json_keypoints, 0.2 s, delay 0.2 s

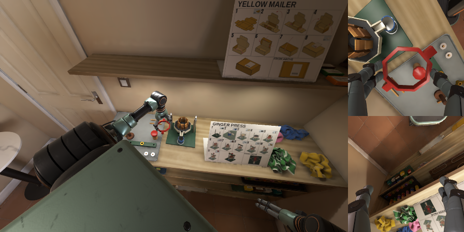R 420 -269 1036, 25 0 -97, 0 100 0, 126, tips 0 -75 146, 12 74 147, -12 74 147. L 444 449 1044, 2 -4 -100, -100 8 -2, 89, tips 0 55 146, 12 -51 147, -12 -51 147. Base. Head 41 48. Camera 111 54 1705, 50 44 -74, 66 -75 0
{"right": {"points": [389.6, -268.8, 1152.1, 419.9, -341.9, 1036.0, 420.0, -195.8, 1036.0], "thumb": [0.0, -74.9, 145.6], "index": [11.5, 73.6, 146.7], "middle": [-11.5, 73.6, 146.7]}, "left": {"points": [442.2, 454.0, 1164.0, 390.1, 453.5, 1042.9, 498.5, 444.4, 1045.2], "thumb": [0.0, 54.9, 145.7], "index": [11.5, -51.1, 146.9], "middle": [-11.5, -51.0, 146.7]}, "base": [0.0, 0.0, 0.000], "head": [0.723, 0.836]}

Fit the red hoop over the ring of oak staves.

{"right": {"points": [390.0, -269.4, 1151.8, 420.4, -342.4, 1035.7, 420.5, -196.3, 1035.7]}, "left": {"points": [508.9, 388.4, 1187.9, 464.7, 393.9, 1066.9, 557.7, 378.3, 1069.0], "thumb": [0.0, 40.6, 145.8], "index": [11.5, -40.3, 146.9], "middle": [-11.5, -39.1, 146.6]}, "base": [-0.1, 0.1, 0.000], "head": [0.721, 0.837]}
